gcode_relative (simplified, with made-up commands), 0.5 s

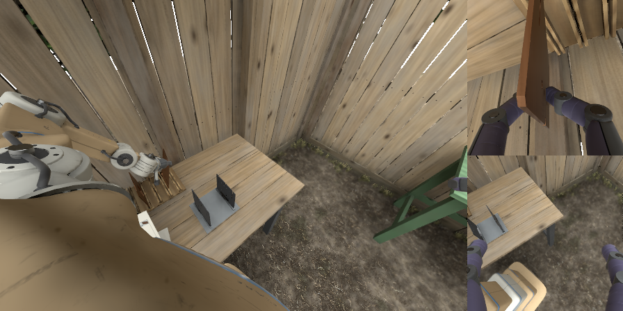R 363 -168 614, 49 47 -73, 62 -78 -8, 126, tips 0 -74 146, 0 74 147. L 286 631 177, 44 49 -75, -75 66 -1, 0, tips 0 6 145, 0 -7 146. Base. Head 36 46. Camera 79 50 771, 56 41 -72, 59 -81 0

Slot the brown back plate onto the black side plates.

T1 G91 G1 X-0.3 Y-0.1 Z0.1
T2 G91 G1 X20.9 Y-39.1 Z45.5 A-0.1 B-0.4 C-19.9 S0.0
